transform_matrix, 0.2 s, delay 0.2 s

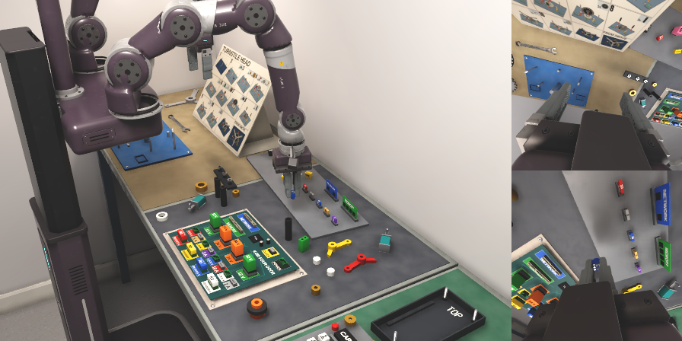R 408 -349 83, 1 0 -100, 93 -36 1, 13. L 388 147 288, 0 0 -100, 0 -100 0, 94. Base. Camera -301 -1407 846, 43 76 -48, 86 -51 -3
right matrix: 0.362 0.932 0.011 0.408 0.932 -0.362 0.001 -0.349 0.004 0.010 -1.000 0.083; gripper: 0.013
left matrix: 1.000 0.000 -0.003 0.388 0.000 -1.000 0.001 0.147 -0.003 -0.001 -1.000 0.288; gripper: 0.094
base: 0.000 0.000 0.000

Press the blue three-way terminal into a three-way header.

right matrix: 0.956 0.292 0.000 0.320 0.292 -0.956 0.003 -0.372 0.001 -0.003 -1.000 0.146; gripper: 0.000
left matrix: 1.000 0.000 -0.002 0.387 0.000 -1.000 0.000 0.147 -0.002 0.000 -1.000 0.289
